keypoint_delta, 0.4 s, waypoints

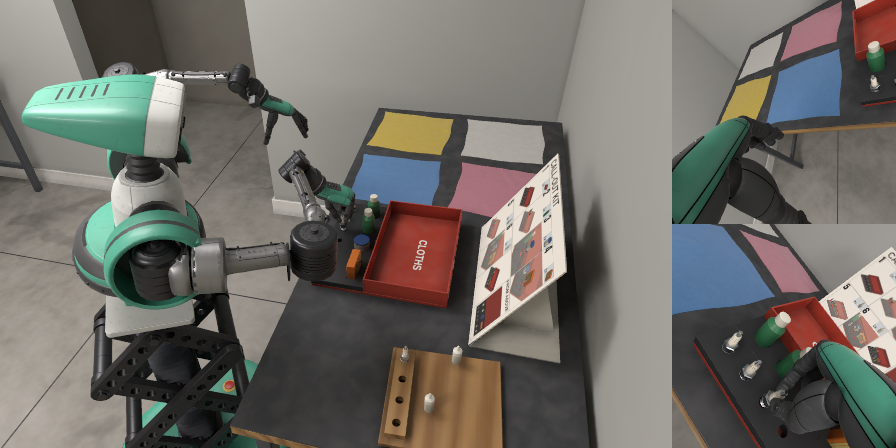R -29 906 1146, 5 100 -2, 99 -5 16, 0, tips 16 38 124, 16 57 125, 7 45 62, -11 44 55, -22 42 50. L -189 785 1389, 0 100 0, -95 -1 -30, 96, tips 15 12 123, 21 -106 124, 4 -106 125, -13 -107 122, -28 -104 102. Base. Camera 975, -3 63 78, 100 5 0

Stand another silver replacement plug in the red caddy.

R500507500496501500504500502t502515494i503485494m500500501r500500499l500500500 L499500499502500500502499502 B500500500
